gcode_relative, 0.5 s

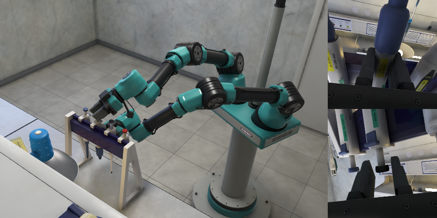R 938 28 340, 81 -11 -58, 14 99 0, 29. L 935 29 201, 92 38 0, -38 92 0, 24. Camera 1315 1055 1118, -46 -68 -57, -84 53 4

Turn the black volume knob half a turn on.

T1 G91 G1 X0.1 Y-0.4 Z-0.4 A0.1 B0.1 C-4.4 S0.1
T2 G91 G1 X0.0 Y-0.1 Z0.0 A0.0 B0.0 C0.0 S0.0
